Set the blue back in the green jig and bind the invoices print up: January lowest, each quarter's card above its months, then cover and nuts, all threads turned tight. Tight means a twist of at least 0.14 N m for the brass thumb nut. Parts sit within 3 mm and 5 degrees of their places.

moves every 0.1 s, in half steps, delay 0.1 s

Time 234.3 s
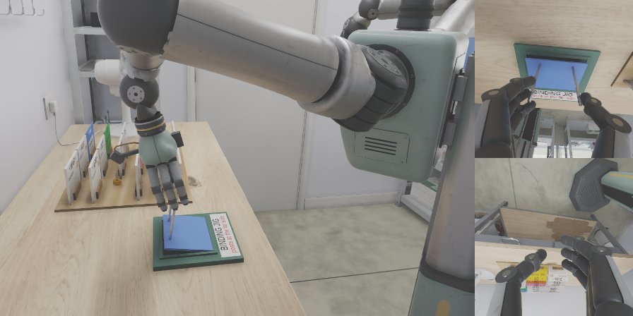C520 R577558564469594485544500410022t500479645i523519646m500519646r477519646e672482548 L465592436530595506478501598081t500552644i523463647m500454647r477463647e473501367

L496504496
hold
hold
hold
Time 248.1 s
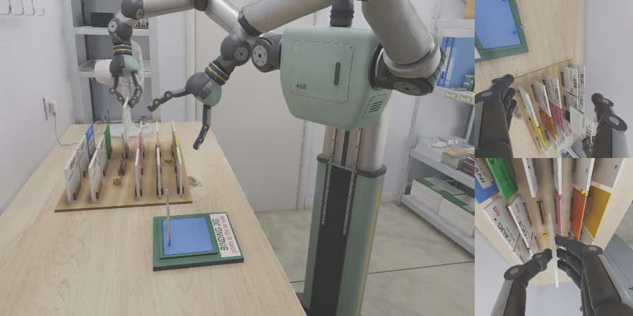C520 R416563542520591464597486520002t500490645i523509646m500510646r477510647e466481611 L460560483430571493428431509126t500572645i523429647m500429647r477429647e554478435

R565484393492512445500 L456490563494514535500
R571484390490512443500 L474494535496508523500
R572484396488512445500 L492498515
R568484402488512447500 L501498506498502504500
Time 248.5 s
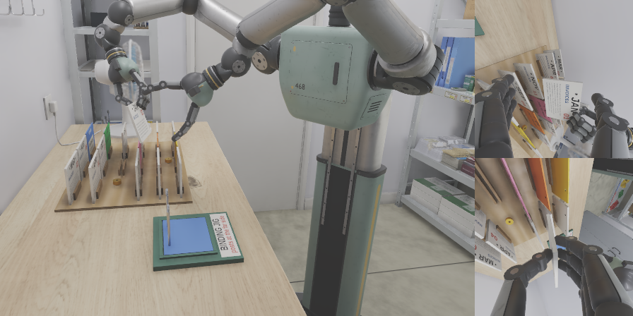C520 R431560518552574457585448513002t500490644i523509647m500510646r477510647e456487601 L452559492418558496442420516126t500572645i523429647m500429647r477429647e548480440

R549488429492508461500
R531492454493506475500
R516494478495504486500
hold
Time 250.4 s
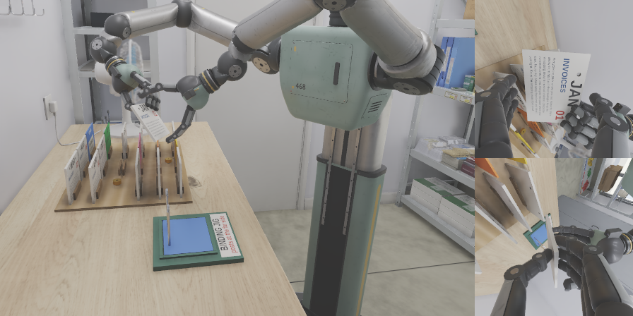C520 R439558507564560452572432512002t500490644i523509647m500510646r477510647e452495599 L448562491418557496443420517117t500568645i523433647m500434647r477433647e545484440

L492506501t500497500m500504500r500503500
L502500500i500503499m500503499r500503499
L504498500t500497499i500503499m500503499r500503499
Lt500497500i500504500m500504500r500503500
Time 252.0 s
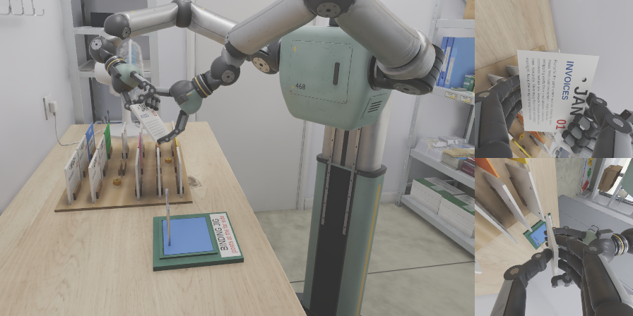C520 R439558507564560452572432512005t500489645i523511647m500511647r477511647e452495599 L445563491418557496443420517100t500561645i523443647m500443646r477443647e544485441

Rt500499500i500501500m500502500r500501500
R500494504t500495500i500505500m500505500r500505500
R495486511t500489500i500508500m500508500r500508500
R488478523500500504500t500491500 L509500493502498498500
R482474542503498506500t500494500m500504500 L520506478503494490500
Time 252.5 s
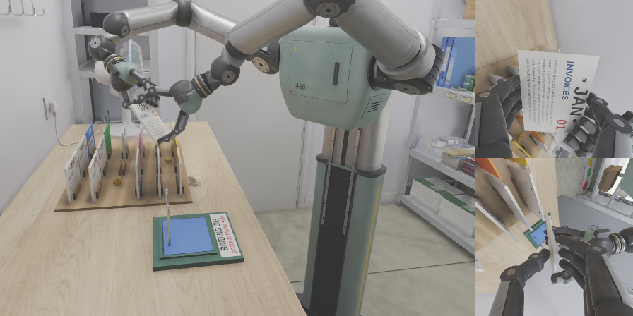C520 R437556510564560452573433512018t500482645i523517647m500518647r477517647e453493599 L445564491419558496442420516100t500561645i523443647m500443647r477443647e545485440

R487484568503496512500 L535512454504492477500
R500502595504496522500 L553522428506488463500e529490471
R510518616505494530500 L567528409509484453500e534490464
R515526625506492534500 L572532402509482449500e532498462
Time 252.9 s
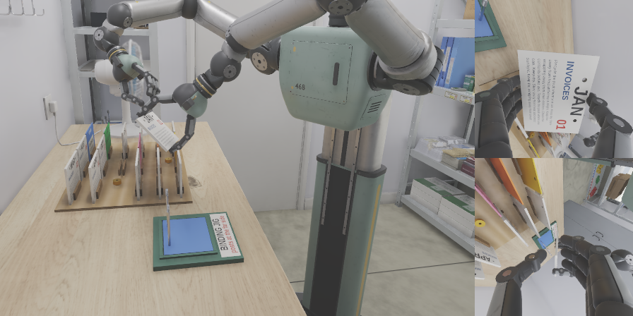C520 R434556529555570455582444513022t500479645i523519647m500519647r477519647e461487608 L456569476436576493423436506100t500561645i523443647m500443647r477443647e551483434

R517530623508492533500e550500571 L570532400509482449500e525504469
R516532615507492529500e551508567 L564532405509482449500e516508478
R516530611507492527500e558494558 L559530409509482451500e506510485
R516530613507492529500e570482553 L561534409509484453500e499514490
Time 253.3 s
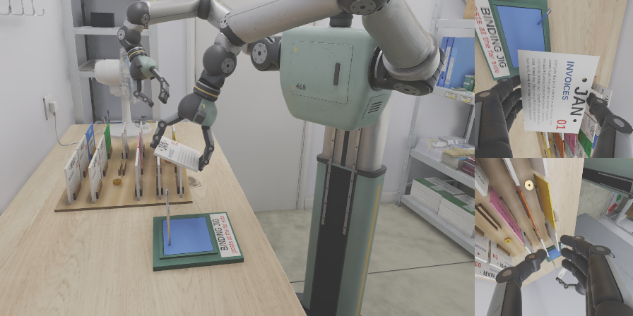C520 R436563554540582459592463516022t500479645i523519647m500519647r477519647e473487625 L471577456469595494406468491100t500561645i523443647m500443647r477443647e556485428

R516532615507492531500 L563538409509484453500e490518497
R519538621510492533500 L556540422508486459500
R519546625508494533500 L542536443505490469500
R517554619507494531500 L525524467502494484500
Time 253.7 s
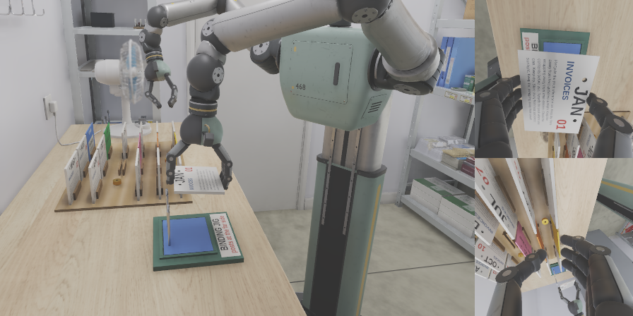C520 R438572580521591463597485519022t500479645i523519647m500519647r477519647e492483636 L483585440498600499402498480100t500561645i523443647m500443647r477443647e554489427

R515560607507494527500 L511510487
R512548573504496520500
R508528539503498512500
R504512516 L502500500500500498500
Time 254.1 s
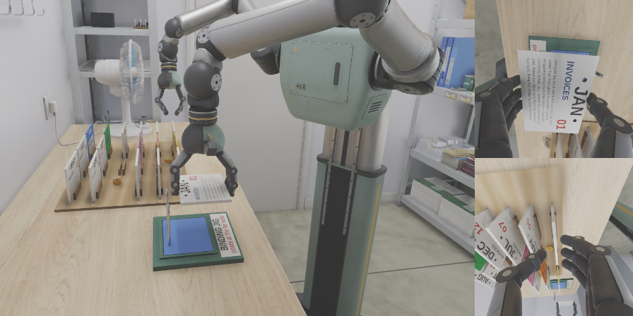C520 R440583597508594466598500522022t500479645i523519647m500519647r477519647e502482640 L484587439501600499402500479100t500561645i523443647m500443647r477443647e553490427

hold
L502498500500500500500
hold
hold
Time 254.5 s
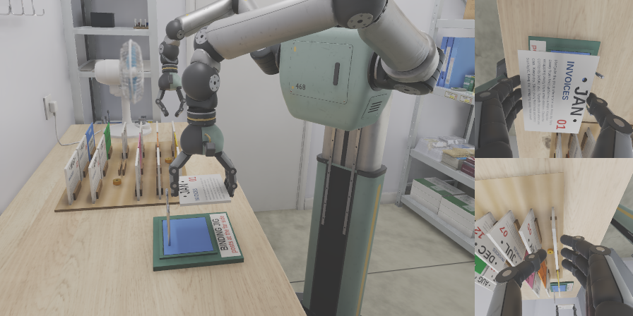C520 R440584597508594467598500522022t500479645i523519647m500519647r477519647e502482640 L484587438501600499402501479100t500561645i523443647m500443647r477443647e553490427

hold
R506508499 L496502498
R508522499 L486508497500502502500
R506540499 L471514495500506502500
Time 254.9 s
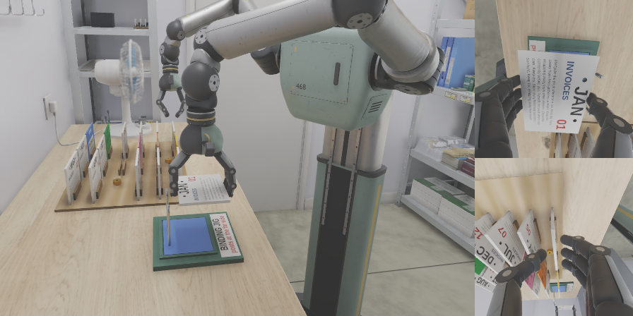C520 R440586597508594467598500522022t500479645i523519647m500519647r477519647e502483641 L482588438501600499402501480100t500561645i523443647m500443647r477443647e551491428

R504550502 L461518492502506500500
R502544502 L465518494502506500500
R502530500 L473514495
R504512500 L490510497500502502500
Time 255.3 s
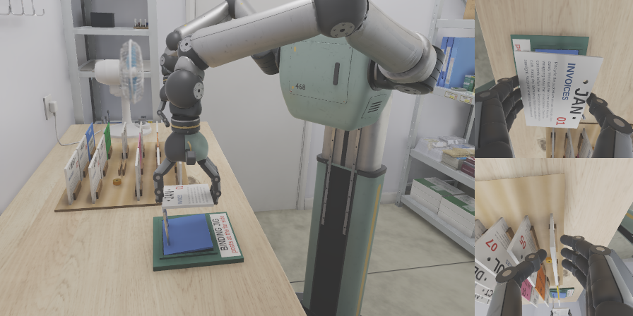C520 R440595597508594467598500522022t500479645i523519647m500519647r477519647e498487641 L474591437501600500401501484100t500561645i523444647m500443647r477443647e545495432

L500506498t500487502i500506501m500508501
L502506498
L502508500
L502508502
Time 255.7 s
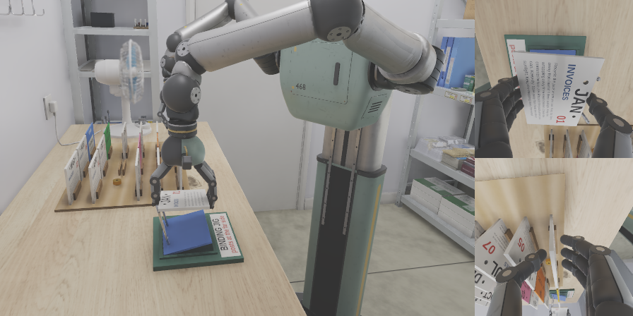C520 R441596597508594467598500522022t500479645i523519647m500519647r477519647e498487641 L473594436500600500401500484100t500561645i523444647m500443647r477443647e545496432

hold
L504500500
hold
hold
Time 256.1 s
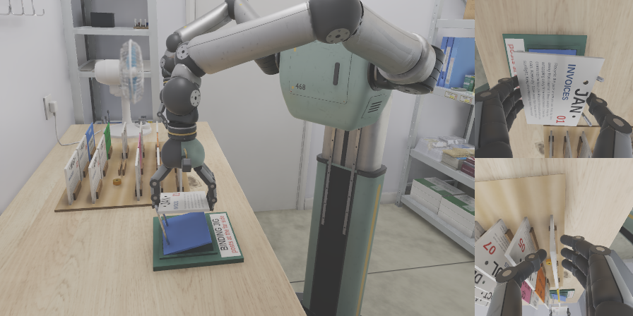C520 R440596597508594467598500522022t500479645i523519647m500519647r477519647e498487641 L473594437500600500401500484100t500561645i523444647m500443647r477443647e545497432

hold
L502490500
L504482500
L512482501506500501500
L524488501514500503500
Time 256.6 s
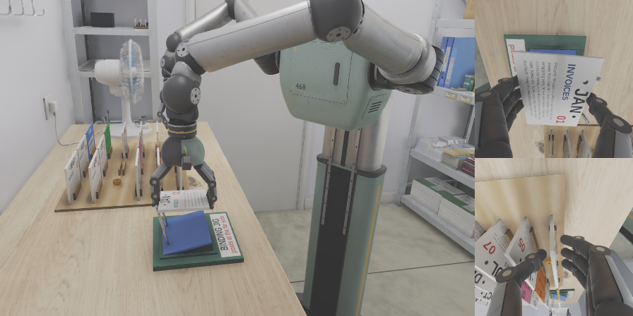C520 R440596597508594467598500522022t500479645i523519647m500519647r477519647e498487641 L474592437500600501401500484100t500561645i523444647m500443647r477443647e546495431

L534494500523500504500
L538498500524500503500
L528498499519500504500
L516498502
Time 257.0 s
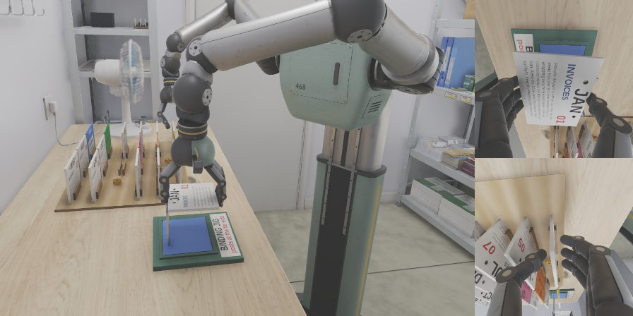C520 R441596597508594467598500522022t500479645i523519647m500519647r477519647e498487641 L480591437497599516401500484100t500561645i523444647m500443647r477443647e555497421

L506498503504502500500
hold
L502498500500500500500
hold
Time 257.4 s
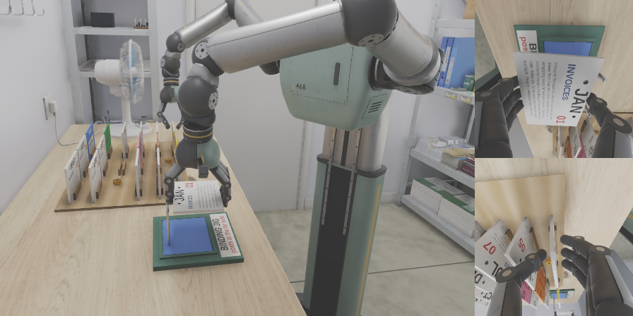C520 R440596598508594467598500522022t500479645i523519647m500519647r477519647e498487641 L481591438497598519401500485100t500561645i523444647m500443647r477443647e556497421

L504498498
L496498498
L486500499
L474502499500498500500
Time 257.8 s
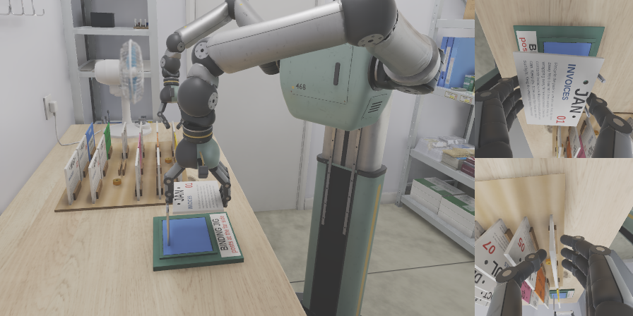C520 R441596597508594467598500522022t500479645i523519647m500519647r477519647e498487641 L480591437497598518401500485100t500561645i523444647m500443647r477443647e554497422

L466502498
L474502497498498500500
L488502499
L498502498
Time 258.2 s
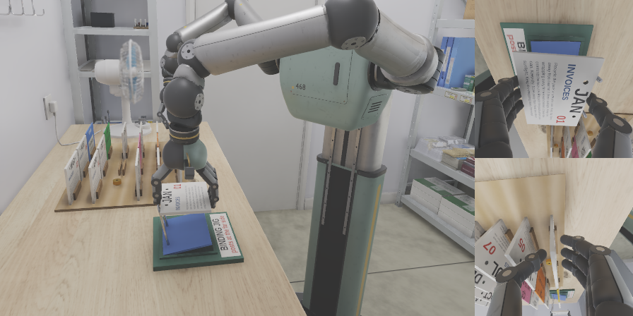C520 R440596597508594467598500522022t500479645i523519647m500519647r477519647e498487641 L473592437497598518401500483100t500561645i523444647m500443647r477443647e549499426

R504496500 L502506500
L504508500
L504508500
L502504500
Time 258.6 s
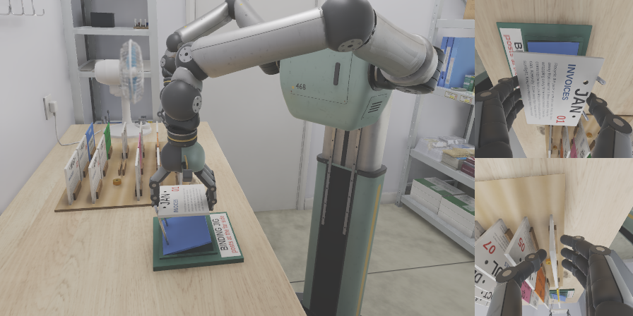C520 R440596597508594467598500522022t500479645i523519647m500519647r477519647e498487641 L473594436497598518401500483100t500561645i523444647m500443647r477443647e549500426

hold
hold
hold
Rt500504500i500495500m500496500r500495500 L504510502
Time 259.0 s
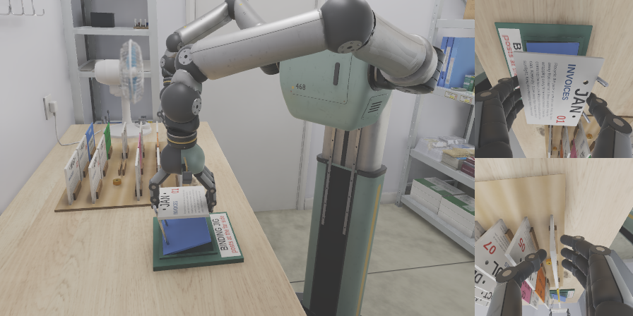C520 R440596597508594467598500522022t500479645i523519647m500519647r477519647e498487641 L473594436497598518401500483100t500561645i523444647m500443647r477443647e548501426

Rt500505500i500493500m500494500r500494500 L504524502
Rt500505500r500494500 L504544500
Rt500505500i500493499m500494500r500494499 L502558500
Rt500505500i500493499m500494500r500494499 L502564500
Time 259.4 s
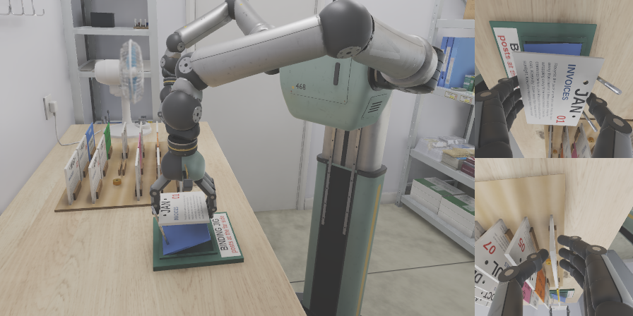C520 R440596597508594467598500522013t500483645i523513647m500514647r477514647e498487641 L473602436497598518401500483100t500561645i523444647m500443647r477443647e547506425

Rt500505500i500494500m500494500r500494500 L502560500
Rt500505500i500495500m500494500r500495500 L500546498t500491501i500509501m500511501r500509501
Rt500501500i500499500m500494500r500495500 L498532498i500510500r500509500
Rt500503499i500498499m500498499r500499499 Lt500497500i500509501m500508500r500505500
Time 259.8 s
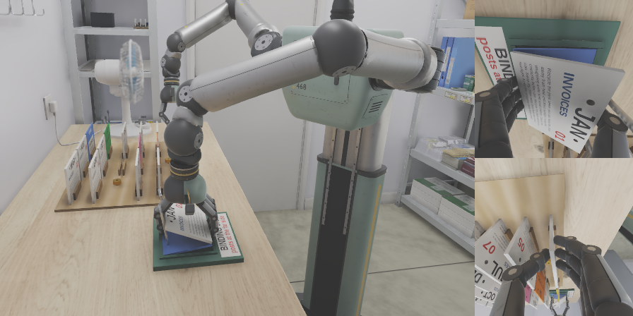C520 R441596597507594467598500522003t500487646i523508647m500508647r477508647e498487641 L474612437498598518401501483089t500551646i523443646m500444647r477445647e545512426

Rt500507497i500496498m500497498r500498499
Rt500512495i500495498m500496497r500497498 L496516496
Rt500512495i500494498r500496498
Rm500494498r500495498 Lm500508501
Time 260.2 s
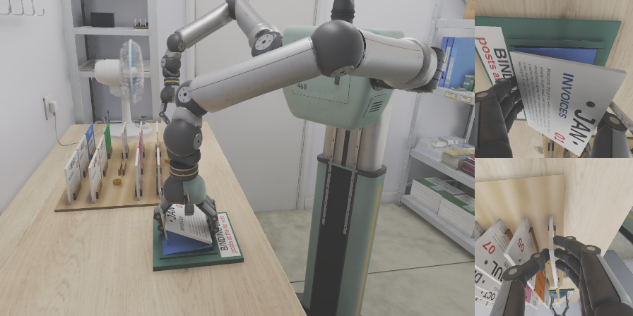C520 R441596598507594467598500522002t500488645i523507647m500508647r477508647e498488641 L474612437498598517401501483089t500550646i523442645m500443646r477444646e545512426

Ri500493497
R498498496
hold
hold
hold
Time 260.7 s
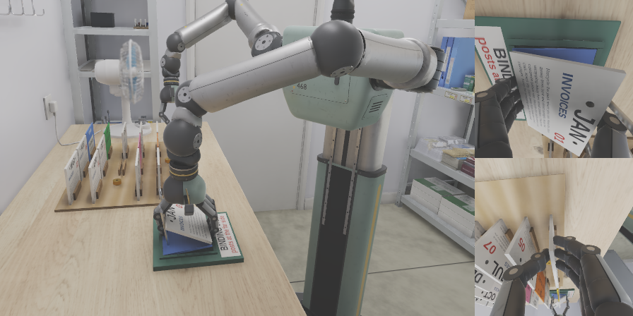C520 R440596597507594467598500522001t500488645i523507647m500507647r477508647e497488641 L474612437498599517401501483089t500550646i523442645m500443646r477444646e545512426

Rt500506498i500497499m500497499r500497499 L500516498
R500496498t500499500i500499500m500499500r500499500 L504514498
Ri500501500m500501500r500501500 L508512499
R500498498 L514508501
Rt500500499i500501500m500502500r500502500 L516506500t500494499i500511501m500510500r500508500
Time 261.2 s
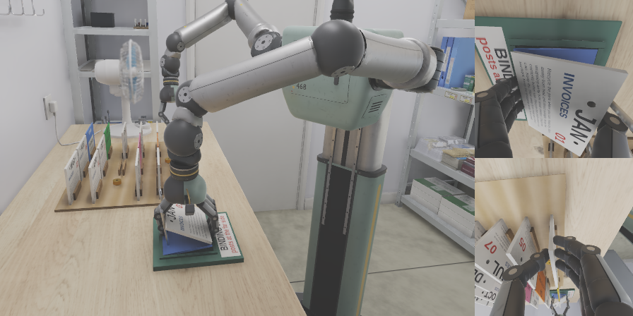C520 R440595597508594467598500522004t500486645i523508647m500508647r477508647e498487641 L474612437498599517401501483088t500551646i523444646m500446647r477446647e546511425

Rt500499500i500501500r500502500 L518502502t500493499m500508500
Rt500495500i500506500m500506500r500505500 L523494504t500493499r500506500
R504494500t500491500i500511499m500510499r500509500 L524482503t500493500i500505501m500507500r500507500
R504482500t500492500r500509500 L518456500
